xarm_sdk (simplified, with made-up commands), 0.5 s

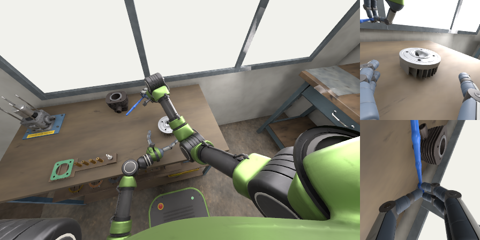R 716 69 137, 65 49 -58, 34 49 80, 0, tips 0 -4 141, 12 11 146, -12 11 146. L 460 6 45, 85 -49 -17, -50 -87 0, 126, tips 0 86 139, 12 -85 139, -12 -86 139. Base. Camera 103 -15 709, 56 -12 -82, -22 -98 0
right.set_servo_cartesian([715.8, 68.9, 137.2, 126.1, 9.0, 133.2])
right.set_gripper_position(0)
right.move_thumb(0.0, -3.6, 141.1)
right.move_index(11.5, 11.0, 146.3)
right.move_middle(-11.5, 11.0, 146.2)
left.set_servo_cartesian([460.3, 5.9, 44.5, 179.8, -80.0, -29.7])
left.set_gripper_position(850)
left.move_thumb(0.0, 86.5, 138.5)
left.move_index(11.5, -85.2, 139.4)
left.move_middle(-11.5, -86.0, 139.3)
base.move(0.0, 0.0, 0.0)

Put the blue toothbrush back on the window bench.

right.set_servo_cartesian([726.9, 95.2, 139.0, 136.9, 25.5, 171.7])
right.move_thumb(0.0, 16.8, 128.1)
right.move_index(11.5, -9.6, 135.5)
right.move_middle(-11.5, -9.1, 135.7)
left.set_servo_cartesian([460.3, 5.7, 44.7, 179.4, -80.0, -29.4])
left.move_thumb(0.0, 86.4, 138.6)
left.move_index(11.5, -85.8, 139.3)
left.move_middle(-11.5, -86.0, 139.2)
base.move(0.2, -0.1, 0.0)
